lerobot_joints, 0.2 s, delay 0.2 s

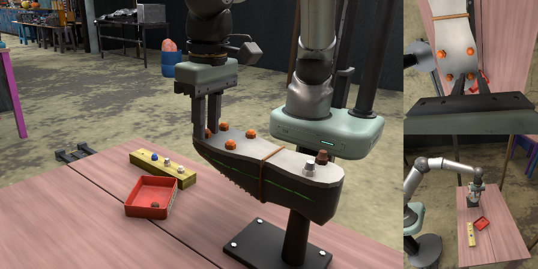R joints -18 38 -23 73 15 72 87, 647 48 216, 0 0 -100, 100 -3 0, 27. Torso joints 449. Base. Camera 1050 372 430, -71 -59 -40, -64 77 2
{"j1.pos": -18.2, "j2.pos": 38.2, "j3.pos": -22.8, "j4.pos": 72.6, "j5.pos": 14.7, "j6.pos": 71.9, "j7.pos": 86.9, "grip.pos": 24, "t1.pos": 449.2, "forward.pos": 0.0, "left.pos": 0.0, "turn_left.pos": 0.0}

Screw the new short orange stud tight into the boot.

{"j1.pos": -11.6, "j2.pos": 37.0, "j3.pos": -11.7, "j4.pos": 72.6, "j5.pos": 7.5, "j6.pos": 71.0, "j7.pos": 40.3, "grip.pos": 24, "t1.pos": 449.2, "forward.pos": 0.0, "left.pos": 0.2, "turn_left.pos": 0.0}
